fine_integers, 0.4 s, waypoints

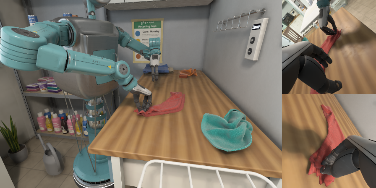R 450 -156 858, 0 0 -100, 67 74 0, 0, tips 15 36 126, 21 50 125, 8 50 125. L 405 101 943, 0 0 -100, -46 89 0, 49, tips 16 -15 124, 21 -79 125, 4 -79 125. Base. Camera 707 -697 1163, -41 84 -36, 90 43 -2
45007,-15567,85773,11252,29317,31,0,1548,3601,12564,2103,4973,12547,825,5013,12520,40482,10089,94279,-7376,30517,-11,4919,1552,-1470,12413,2126,-7899,12490,379,-7879,12468,0,0,0

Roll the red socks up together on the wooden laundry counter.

45076,-15496,86406,11359,29592,-1046,0,2011,7722,10473,1846,2522,11225,473,3799,11852,40514,10091,94261,-7377,30521,-9,4911,1546,-1479,12414,2125,-7903,12492,375,-7873,12472,8,-3,0
